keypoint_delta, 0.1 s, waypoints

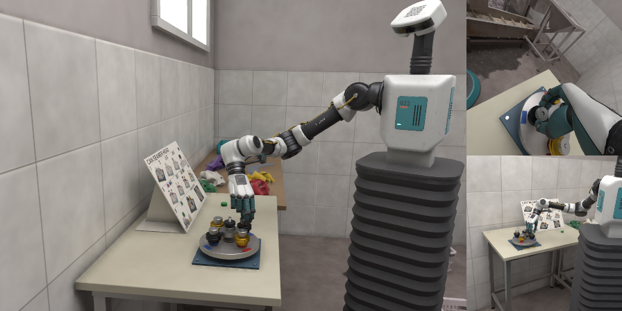R 48 424 1092, 0 100 1, 27 1 -96, 29, tips 15 27 124, 24 69 125, 6 72 125, -10 40 65, -21 39 59. Base. Camera 1379, 0 20 98, 100 -2 0

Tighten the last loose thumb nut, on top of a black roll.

R499506497494500492506499506t500505499i499498499m500497499r500500499l500501499 B500500500
